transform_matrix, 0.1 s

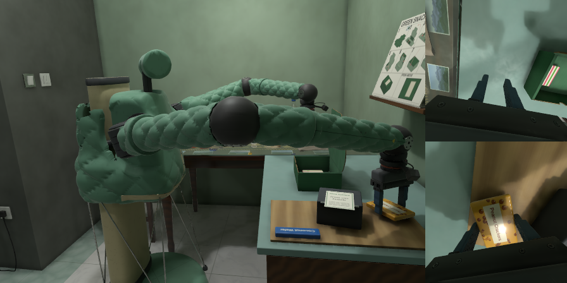R 940 -306 38, 2 0 -100, -89 -45 -2, 74. L 756 256 137, 0 -1 -100, 0 -100 1, 34. Base. Camera 601 -1214 463, -21 95 -23, 98 20 -6
right matrix: 0.449 -0.893 0.018 0.940 -0.894 -0.449 0.004 -0.306 0.005 -0.017 -1.000 0.038; gripper: 0.074
left matrix: 1.000 0.000 -0.001 0.756 0.000 -1.000 -0.009 0.256 -0.001 0.009 -1.000 0.137; gripper: 0.034
base: 0.000 0.000 0.000

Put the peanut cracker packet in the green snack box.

right matrix: 0.448 -0.892 0.064 0.937 -0.894 -0.449 0.005 -0.306 0.024 -0.059 -0.998 0.091; gripper: 0.070
left matrix: 1.000 0.000 0.000 0.755 0.000 -1.000 -0.009 0.256 0.000 0.009 -1.000 0.137
